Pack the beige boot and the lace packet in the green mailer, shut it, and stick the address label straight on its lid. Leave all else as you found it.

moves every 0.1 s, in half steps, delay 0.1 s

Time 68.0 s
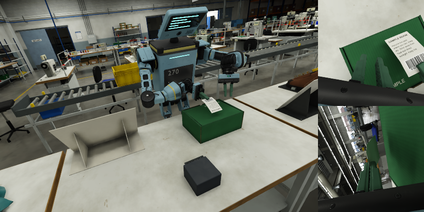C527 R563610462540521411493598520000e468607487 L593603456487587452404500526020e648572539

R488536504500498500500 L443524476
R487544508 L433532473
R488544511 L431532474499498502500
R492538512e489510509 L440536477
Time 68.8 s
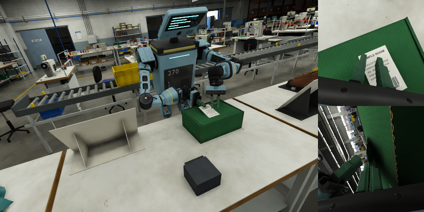C527 R559624465541521411493598519000e464613491 L571619447487587452403500525020e631581528

L491526497
L494514498
hold
hold
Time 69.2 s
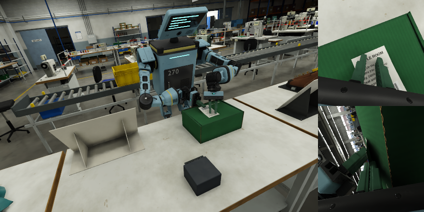C527 R559625466541521411493598519000e464613492 L569624446487587452403500525020e629583527

hold
L500502500
L500506500
L500510500
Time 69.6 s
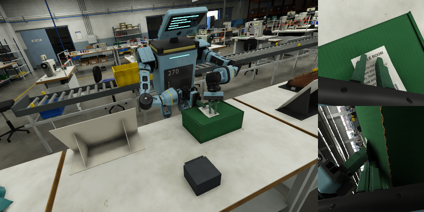C527 R559625466541521411493598519000e464613492 L569624446487587452403500525020e629583527

L500510500
L500510500
hold
hold
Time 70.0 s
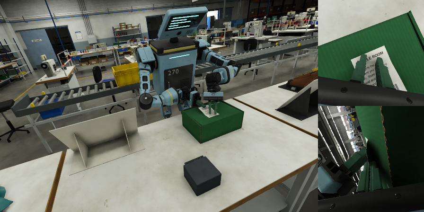C527 R559625465541521411492598519000e464613492 L569625446487586451403500525020e629583528

L500512500
hold
L500510500
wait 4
R500498500501500498510
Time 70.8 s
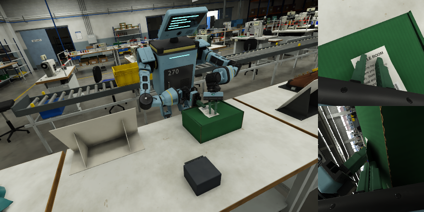C527 R559625465541521411492598519000e464613492 L569625446487586451403500525020e629583528

R500496500501500498508
R499494502500500500512
R499494504
R496494511
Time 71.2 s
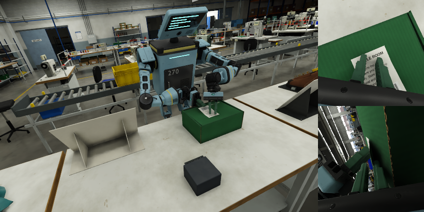C527 R559624465540521411492598519012e464613491 L569625446487586451403500525020e629583528

R490492524
R484492535
R481496544
R478502554e494514513
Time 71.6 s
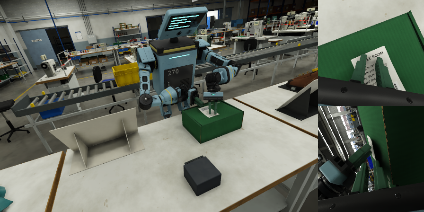C527 R556623473541521411492598519012e463615493 L569625446487586451403500525020e629583528

R478512564503498499500e496518518
R484524560508494501500e494520519 L500512500
R497542533520488503500e483510511
R508550507528484505500e477496500
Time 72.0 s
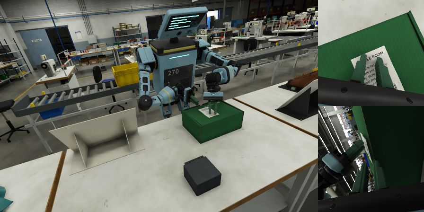C527 R553628485545528415490596527012e460618496 L569625446487586451403500526020e630583527

R511542498524486504500e480490495 L500510500
R508528494516490501500
L500512500
hold
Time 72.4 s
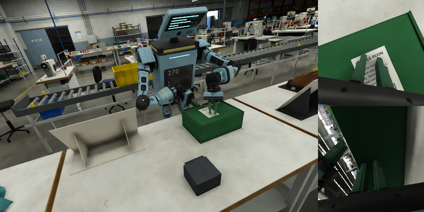C527 R554634485550539423486592538012e457616496 L569625446487586451403500525020e630583528

R501502498502500501500
hold
R501500498
L499512502
L498510506
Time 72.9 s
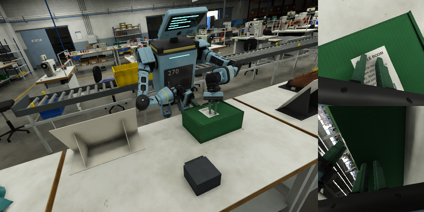C527 R554634485550540423486591539012e457616496 L569625446487586451403500525020e630583528

L495510515
L490510528
L487508538
L486508542
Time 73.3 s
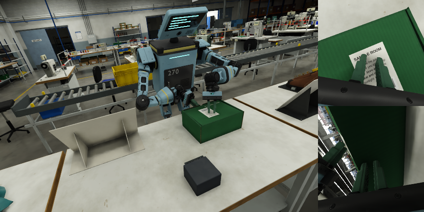C527 R554634485550540423486591539012e457616496 L567625450487586451403500525020e631584529

L486508542
L485508544
L485508544
L485508544
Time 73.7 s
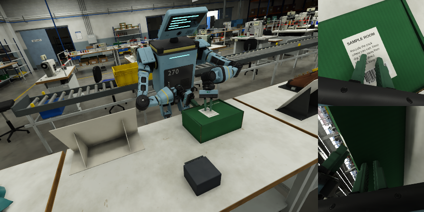C527 R554634485550540423486591539012e457616496 L564625459487586451403500526020e633586531

L488508542
L488508540
L488510536
L490508528
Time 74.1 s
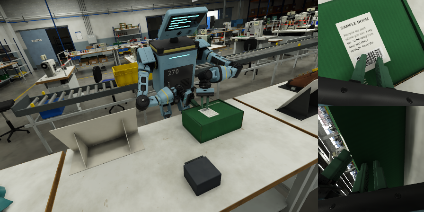C527 R554634485550540423486591539012e457616496 L561626466487586450403501525020e634587532

L494508519
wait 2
L499508504
hold
R500500500500500500505 L499504504502500501503
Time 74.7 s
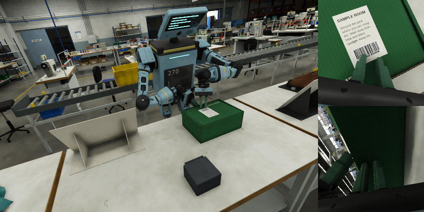C527 R554634485550540423486591539012e457616496 L561626469487586451403500526020e634587533

R499500510 L501492504
R495498521498500499514 L504474506502500501508
R491502544502504501500 L511448510
R490506556506508502515 L524436523500500500514
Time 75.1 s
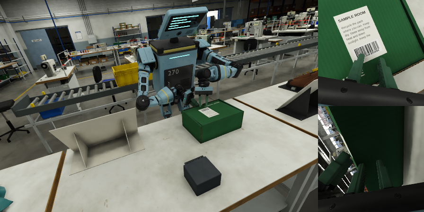C527 R553634488550540423486591539030e458619498 L561622470487586451403500526029e636585532

R493506557508510503500 L545432534
R495506551508510503506 L560434542501500498513
R496504537506508502500e526518517 L563438545
R497504522 L557446538502500501505
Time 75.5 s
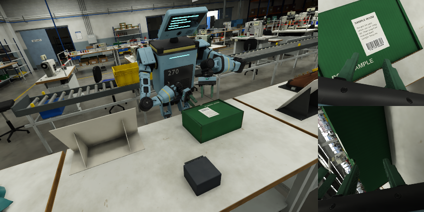C527 R552635500544545422488589544050e464625504 L571606478488586451403501526055e646577539

R499502508502502501500 L542462527502500501500
L524478517
L510492508
hold
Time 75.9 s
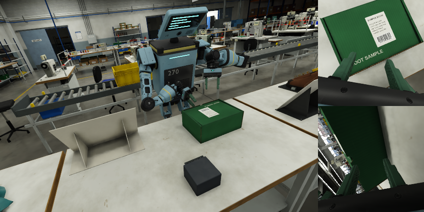C527 R552635502542546422488588546050e465625504 L579599484487586451403500526060e651574544

hold
hold
hold
hold
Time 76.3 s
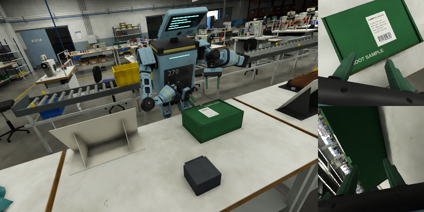C527 R552636502542546422488588546050e465625504 L579599484487587452403500525060e651574544

hold
hold
hold
hold
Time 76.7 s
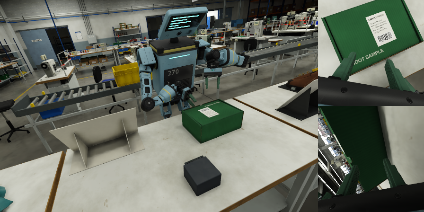C527 R552636502542546422488588546050e465625504 L579599484487587452403500525060e651574544

done
